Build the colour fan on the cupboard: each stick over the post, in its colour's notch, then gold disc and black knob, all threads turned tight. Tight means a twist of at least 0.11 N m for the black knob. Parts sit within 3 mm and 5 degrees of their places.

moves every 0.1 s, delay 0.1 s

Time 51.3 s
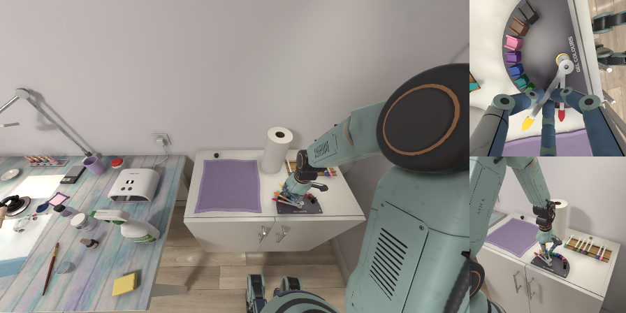C549 R567663326503600503425504434009t500486648i511506646m491506647e561526278

R501501501i498498499m502497498
R500502501
R500502500
hold
hold
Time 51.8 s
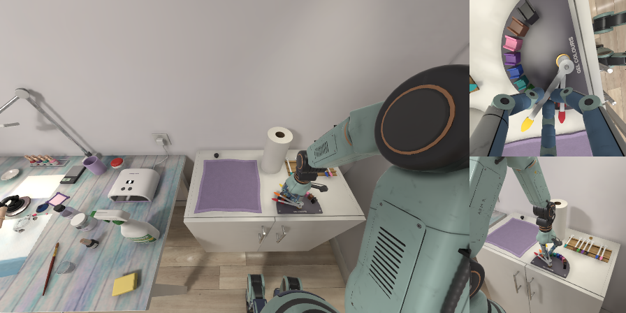C549 R567664326503600503425504434008t500486648i510507646m492506646e561527278

R500505500500499500500
R499510500
R499511500500499500500
R500509500
Rt500504498m501498500
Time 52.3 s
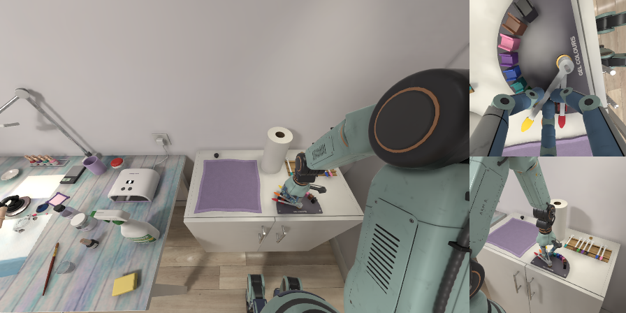C549 R567667326503600503426504433008t500486648i510507646m492506646e561529281

R500501500
hold
hold
Rt500502499i499499499m501499499
Rt500500501i500499500m499500500
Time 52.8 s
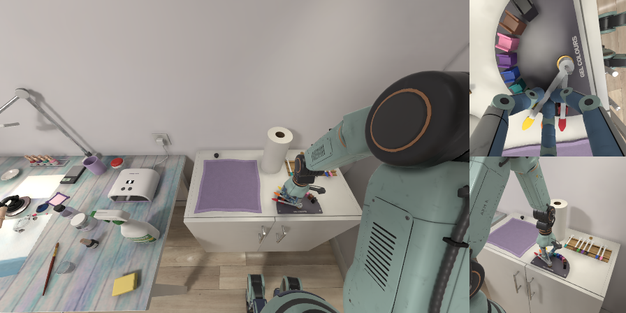C549 R567668326503600503426504433008t500486647i510507646m492507647e561529282

Rt500498500i502501500m498501500
Rt500496500i504502500m496502500
Rt500497499
Rt500499499i502501500m496502500
Rm497501500
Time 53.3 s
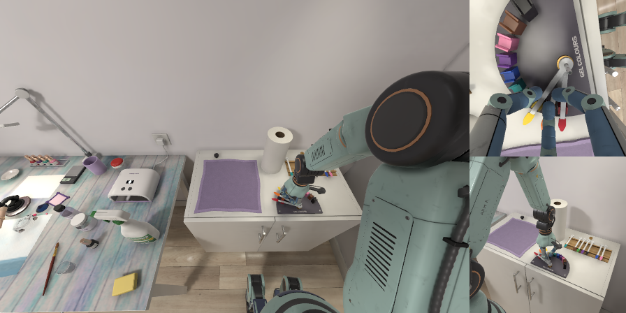C549 R567668326503600503426504433015t500482648i513508646m489508647e561529282

Rm498500500
R500495500m498500500
R500486500
R509481501500509500500t500501500
R525480502499525500500
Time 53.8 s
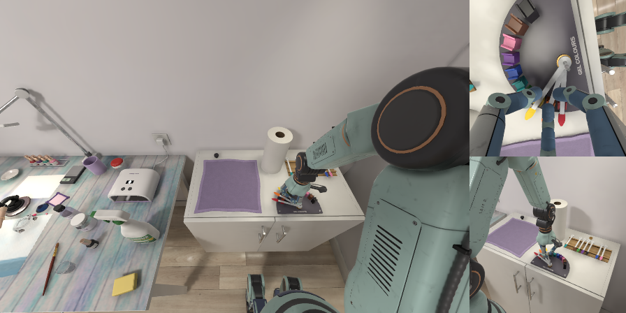C549 R567664326503600503425504434017t500483647i514509646m486509646e561528280

R536485504499538501500m500499500
R540494505500547501500
R539500505500551500500
R537501505500553500500
R534501506500553500500i501500500
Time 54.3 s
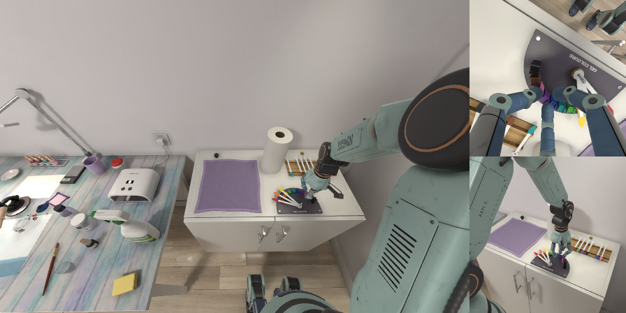C549 R587660329503600499400503509017t500483647i514509646m486508646e568527278

R531501509500553500500
R527501514501552500500
R522501519501552500500
R515501523501552500500
R509501527501553500500
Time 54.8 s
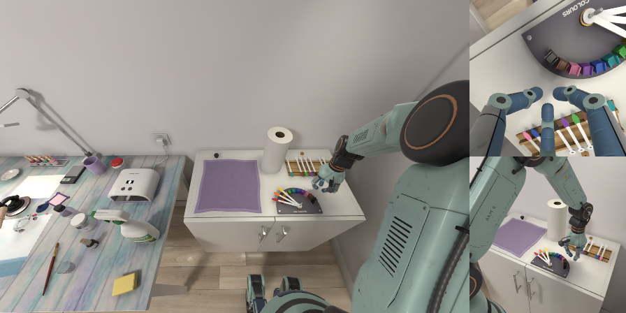C549 R601660336501600498454502589017t500483647i514509646m486508646e576533283

R502501529501553500500
R495501529501552500500
R491501529502553500500
R490500529502553500500
R488501531501553500500
